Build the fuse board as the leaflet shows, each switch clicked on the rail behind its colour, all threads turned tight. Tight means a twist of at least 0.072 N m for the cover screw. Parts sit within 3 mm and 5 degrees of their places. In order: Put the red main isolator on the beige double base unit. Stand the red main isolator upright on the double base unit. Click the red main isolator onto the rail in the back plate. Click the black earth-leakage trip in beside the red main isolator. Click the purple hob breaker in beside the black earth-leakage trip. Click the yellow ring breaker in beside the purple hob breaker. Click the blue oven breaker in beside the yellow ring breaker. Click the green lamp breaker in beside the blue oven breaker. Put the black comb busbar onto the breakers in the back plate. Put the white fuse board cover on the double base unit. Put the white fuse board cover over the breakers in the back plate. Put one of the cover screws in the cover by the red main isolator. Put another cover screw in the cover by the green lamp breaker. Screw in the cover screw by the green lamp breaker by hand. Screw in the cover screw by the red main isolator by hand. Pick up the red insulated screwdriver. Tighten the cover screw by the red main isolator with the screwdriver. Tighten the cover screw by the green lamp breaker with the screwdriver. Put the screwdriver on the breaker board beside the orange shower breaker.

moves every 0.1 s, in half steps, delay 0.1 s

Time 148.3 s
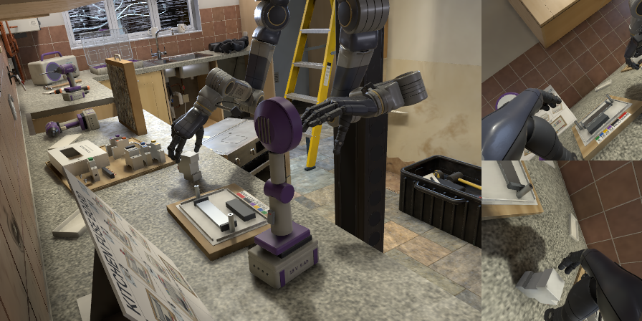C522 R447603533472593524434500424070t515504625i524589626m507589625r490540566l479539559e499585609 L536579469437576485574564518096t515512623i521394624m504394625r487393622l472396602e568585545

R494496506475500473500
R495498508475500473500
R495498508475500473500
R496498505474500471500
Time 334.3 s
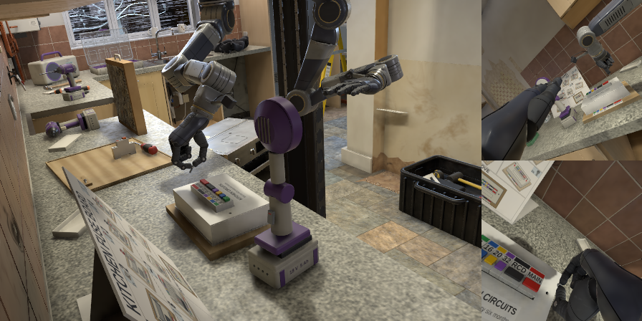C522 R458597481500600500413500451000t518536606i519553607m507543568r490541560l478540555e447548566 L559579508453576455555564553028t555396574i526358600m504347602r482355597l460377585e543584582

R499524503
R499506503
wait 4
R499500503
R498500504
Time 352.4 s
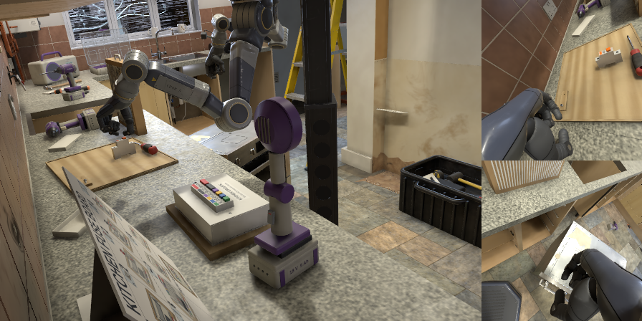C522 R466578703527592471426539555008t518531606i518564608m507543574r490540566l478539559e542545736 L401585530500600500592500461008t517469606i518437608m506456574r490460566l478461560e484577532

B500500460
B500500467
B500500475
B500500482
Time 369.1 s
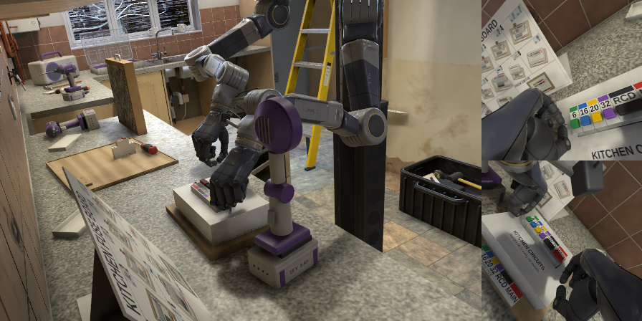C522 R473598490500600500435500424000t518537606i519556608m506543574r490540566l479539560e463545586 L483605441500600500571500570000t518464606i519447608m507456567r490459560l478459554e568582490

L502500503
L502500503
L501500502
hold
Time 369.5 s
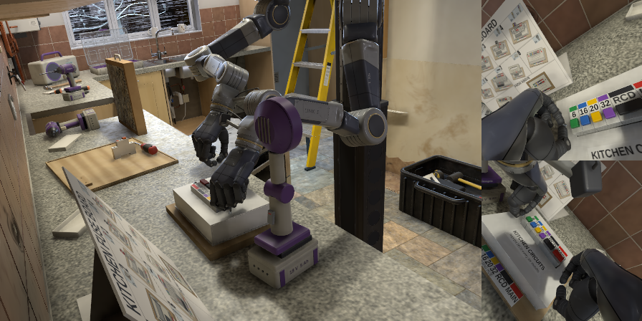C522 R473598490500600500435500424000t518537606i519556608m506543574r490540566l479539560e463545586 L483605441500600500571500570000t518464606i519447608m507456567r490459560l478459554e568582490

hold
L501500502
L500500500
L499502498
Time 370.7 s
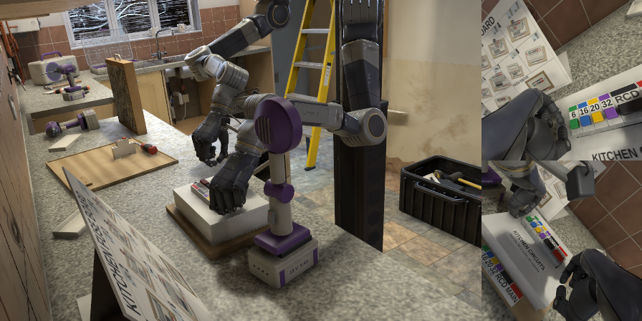C522 R473598490500600500435500424000t518537606i519556608m506543574r490540566l479539560e463545586 L482607440500600500571500570000t517466606i519445608m507456567r490459560l478459554e568582490

Lt500503500i499492500m500501503r500500502
Lm500502504l500500503
Lm500500505r500500502l500500502
Lr500500502
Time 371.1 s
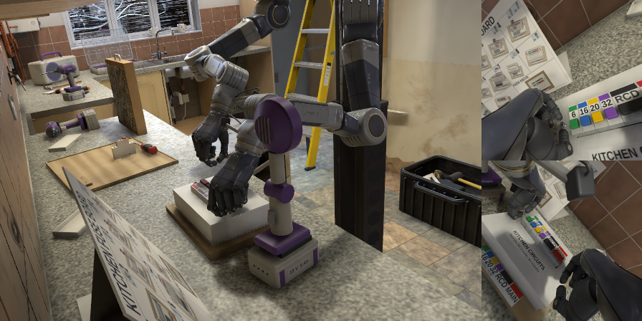C522 R473598490500600500435500424000t518537606i519556608m506543574r490540566l479539560e463545586 L482607440500600500571500570008t517470606i518437608m507457570r490459562l478459555e568582490

Lr500500502l500500502
Lm499500501r500500502
hold
R502500503 Lr500501501
R502518503500498500500 L503504501r500501501l501501501
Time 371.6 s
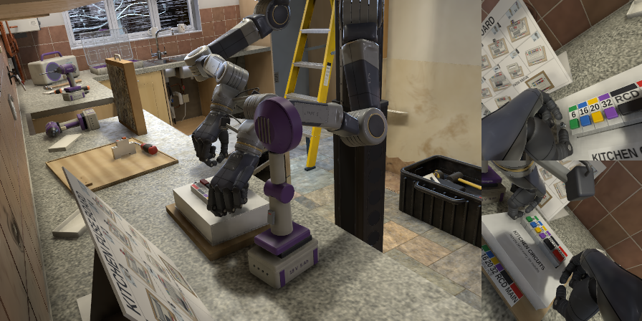C522 R473598490500600500435500424000t518537606i519556608m506543574r490540566l479539560e463545586 L482607440500600500571500570008t517470606i518437608m506456574r490459565l478460558e568582490

R503534505 L503510501
R502536506 L504508502
R500532504
R502524503 L502502503502500499500
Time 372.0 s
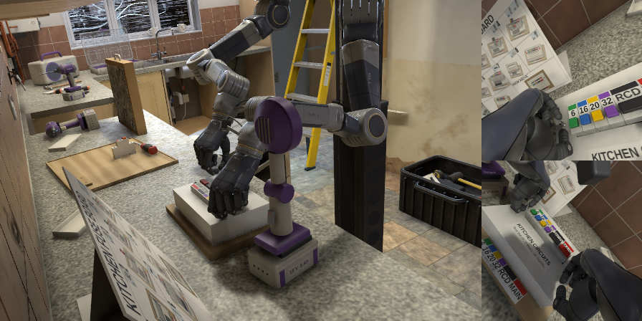C522 R473605491500600500436500424000t518537606i519556608m506543574r490540566l479539560e464548586 L483608440500600499571501570008t517470606i518437608m506456574r490460566l479460559e568582491

R504516502
hold
hold
R499502503
R499506503i500501500
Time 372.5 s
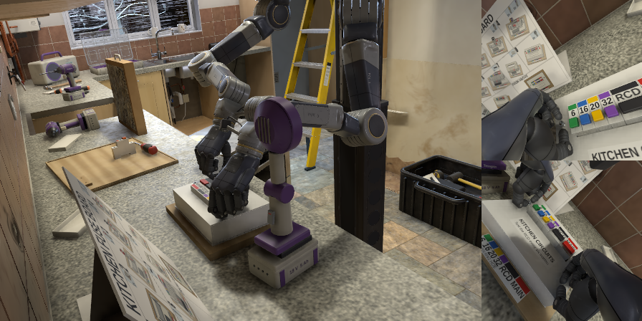C522 R473608491500600500436500424000t518537606i519556608m506543574r490540566l479539560e465550586 L483608440500600500571500570008t517470606i518437607m506456574r490460566l479460559e568582491

R501508502i499502500
R502510503i499502501
R502510503
R500512504t500499501i499503502
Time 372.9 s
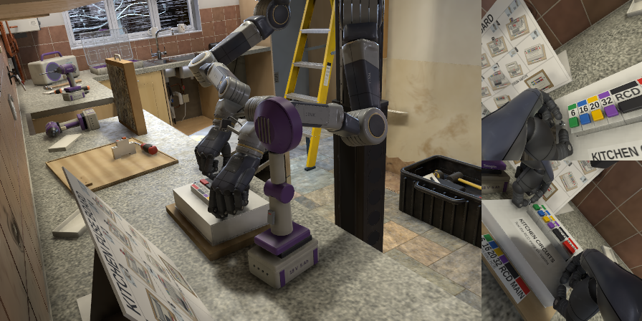C522 R473608491500600499436499424000t518538605i519556606m506543574r490540566l479539560e465550586 L483608440500600500571500570008t517470606i518437608m506456574r490460566l479460559e568582491

Rt500501500i499501501
Rt500503499i500498500m500500498r500500497l500500498 Li499500501
Rt501504498i501497499m500500497l501500497
Rt501504499m500500497r500500497
R503510505i500498501m500500497r500500497l501501497
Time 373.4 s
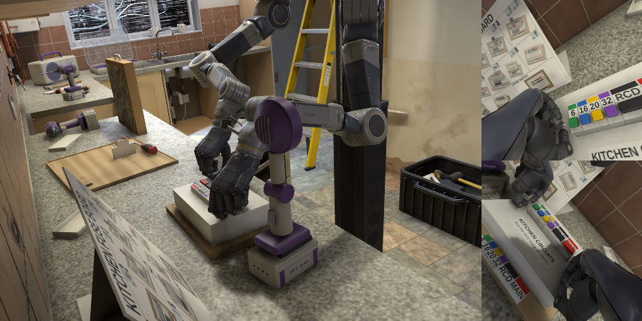C522 R473609491500600499435499424000t518540604i519554605m506543572r490540564l479539558e465550587 L483608440500600500571500570008t517470606i518437607m506456574r490460566l479460559e568582491

Rt500500501i499500502m500500497r500500497
R505512504m500500497r500500497l500500498 L501498502
Rm500500497r500500497l500500498 L501494502i499499501
R503514505t500499501i500501502m500500497r500501498l500501498
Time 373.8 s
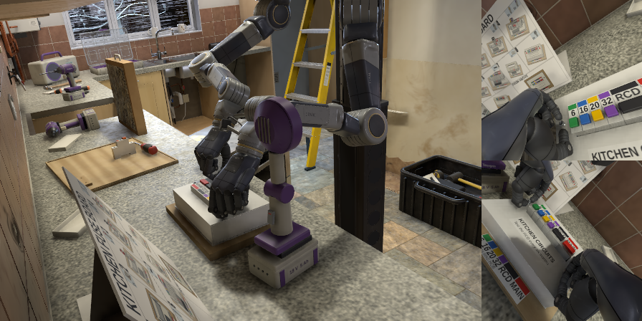C522 R473609491500600499435499424000t518541604i519553604m506543568r490540561l479540555e465550587 L483608440500600500571500570008t517470606i518437608m506457574r490460566l479460559e568582490

Rt500498502m500501499l500501499
Ri499502503m500500501r500501501l500500501 Li500500499
R503516505m500500503r500500502l500500502
Rr500500503l500499502
Rt500498502m500500502l501500502
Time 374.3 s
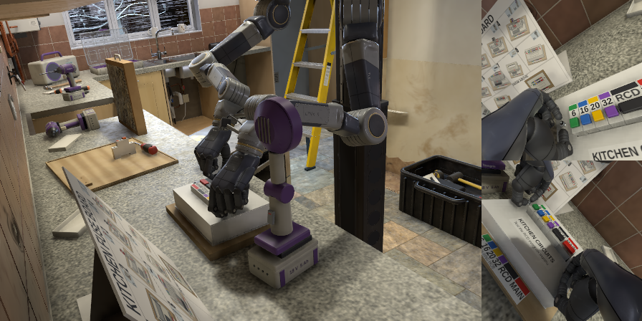C522 R473609491500600499435499424000t518541604i519553604m506544568r490541560l478540554e465550587 L483607440500600500571500570008t517470606i518437608m506456574r490460566l479460559e568582490

Rm500500502
Rr500500501 L500500500
hold
Ri499503503l500499501
hold
Rm500500501
Lt500495500i501505500
Ri499502503
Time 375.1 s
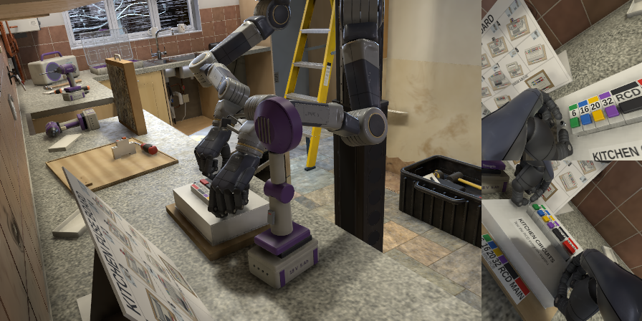C522 R473609491500600499436499424000t518541604i519553604m507543571r490541563l479539557e466550587 L483607440500600500571500570008t517469606i518437608m506456574r490460566l479460559e568582490

Rm500500499l500501499 Li500505500
Li500505500
Rr500500499 Lt500499500i500501500
Lt500499500
Lt500498500i500499499
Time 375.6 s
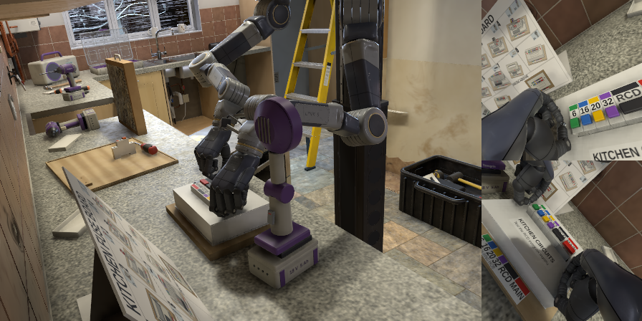C522 R473609491500600499436499424000t518541604i519553604m507543570r490541562l478540556e466550587 L483607440500600500571500570000t517464606i518442609m506457574r490460566l479460559e568582490

Lt500497500
Lt500497500
hold
Lt500501499i500502499
Lt501499498i501505498m500500498r500500498l500500498
Lt500500499i500503499m500500497r500500497
Lm500500497r500500497l501500497
Lm500500497r500500497
Lr500499498
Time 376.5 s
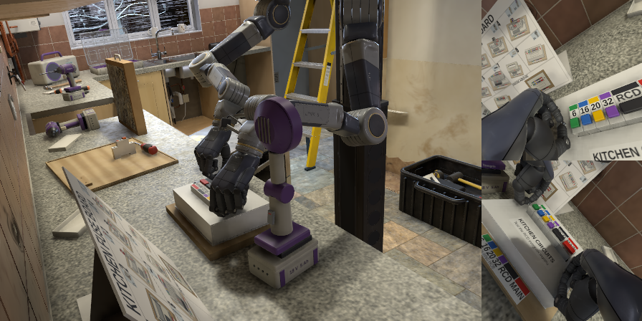C522 R473609491500600499435499424000t518541604i519553604m507543570r490541562l478540556e465550587 L483607440500600500571500570000t517462606i518442607m506456571r490460563l479460556e568582490

Lm500500498l500499499
Lr500499499
Lt500499499r500499499
hold
Li500502499m500500499l500500499
Lr500500499
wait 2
Li500503499m500500499r500499499
Lt501499500
Ll500500499
Lt501498500m500499499r500500499
Li501503498
Lt500499499i500501499m500500502r500500501l500500501
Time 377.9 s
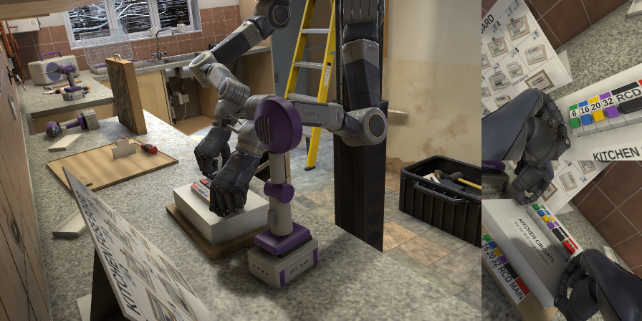C522 R473609491500600499435499424000t518541604i519553604m507543570r490541562l478540556e465550587 L483607440500600500571500570000t518462605i518442608m506456566r490458559l478459553e568582490

Lt500503500i500496500m500501503r500500503l500500502
Lt500504499i500495500m500501504l500500503
Lr500500503
Lt501502500m500500502l501500502
Li499500500m500500502r500500502
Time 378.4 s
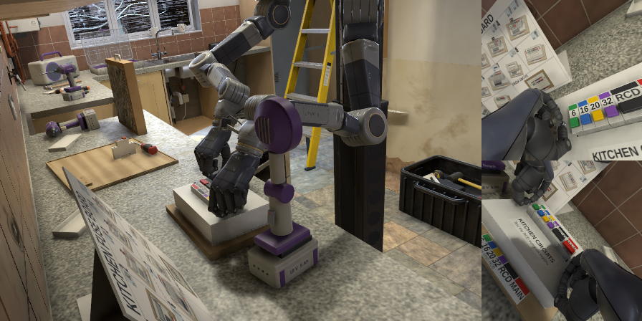C522 R473609491500600499435499424000t518541604i519553604m507543570r490541562l478540556e465550587 L483608440500600500571500570003t518465604i519438607m506457570r490458562l478460556e568582490

Lt501500500i499501500l500501502
Lt500498500i500504500m500499502r500500502
Lt500494499i501508499l500500501
Lt500491498i501509498
Lt499493498i501507497
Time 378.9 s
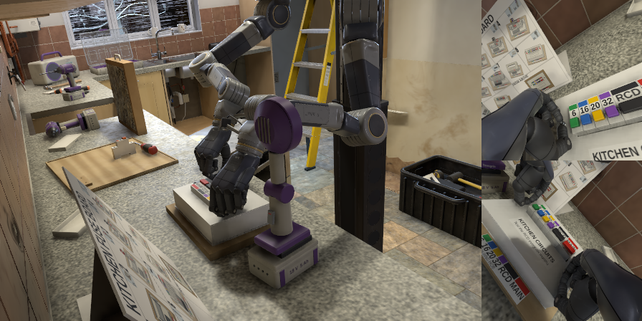C522 R473609491500600499435499424000t518541604i519553604m507543570r490541562l478540556e465550587 L483607440500600500571500570000t519462604i518442607m506456572r490458565l478460558e568582490

Lm500500501l500500501
Lt498494498i502506497
Lt498494498
Lt497494498i503507497r500500501
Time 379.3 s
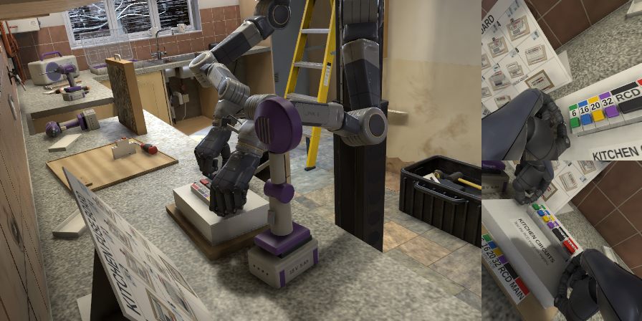C522 R473609491500600499435499424000t518541604i519553604m507543570r490541562l478540556e466550587 L483607440500600500571500570000t517461605i519442608m506456573r490458565l478460559e568582490

Lt498493498
Lt498493498i502508497
L500502500t499493498i501508497
Lt500493498
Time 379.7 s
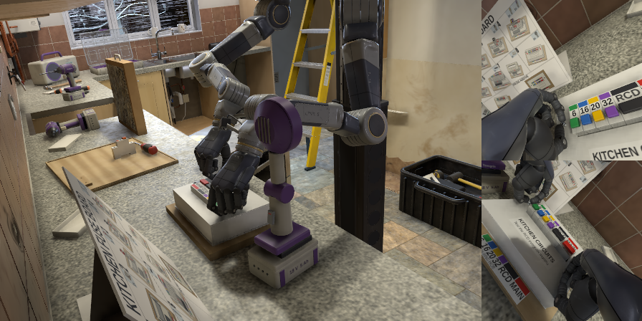C522 R473609491500600499436499424000t518541604i519553604m507543570r490541562l478540556e466550587 L483607440500600500571500570000t513460605i523444608m506456573r490458566l478460559e568582490

Lt497499500i502501499
Lt495501500i503498500
Lt495502500m500500501
Lt499505500i501496500
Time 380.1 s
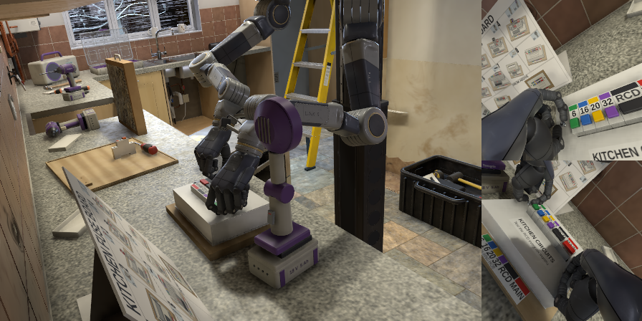C522 R473609491500600499436499424000t518541604i519553604m507543570r490541562l478540556e466550587 L483607440500600500571500570000t508459605i527444608m506456573r490458566l478460559e568582490

Lt505505500i496495500
Lt510505500i492495500
Lt510503500i491497500
Lt506500500i495501499
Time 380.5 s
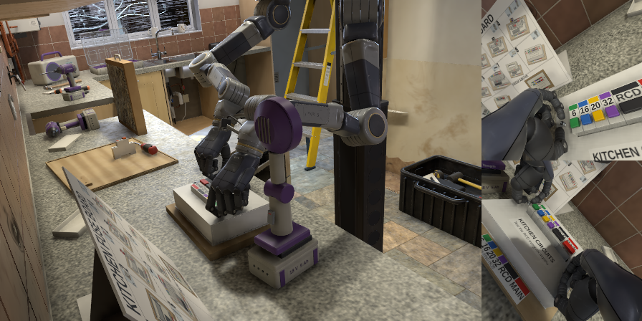C522 R473609491500600499435499424000t518541604i519553604m507543570r490541562l478540556e465550587 L483608440500600500571500570003t515465605i522438608m506456574r490458566l478460559e568582490

Lt503495499i499506498
Lt501492498i501509498
Lt499492498i501508498
hold
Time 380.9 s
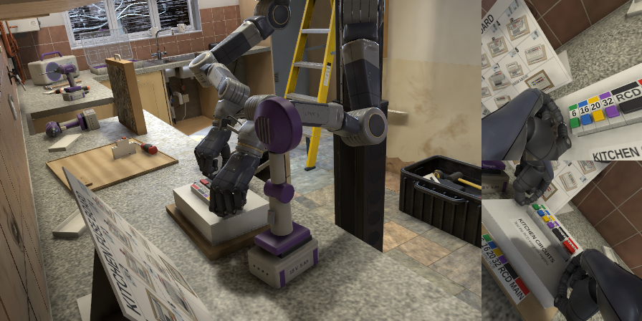C522 R473609491500600499435499424000t518541604i519553604m507543570r490541562l478540556e465550587 L483607440500600500571500570000t519462605i519442607m506456574r490458566l478460559e568582490

hold
Lt498494498i502506497
Li503507497
Lt497493498
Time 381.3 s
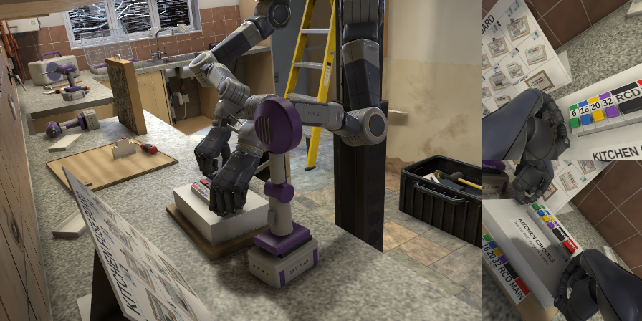C522 R473609491500600499436499424000t518541604i519553604m507543570r490541562l478540556e466550587 L483607440500600500571500570000t517461605i519442608m506456574r490458566l478460559e568582490

Li502507497
Lt498492497i501508496
hold
Lt497498500i501502499
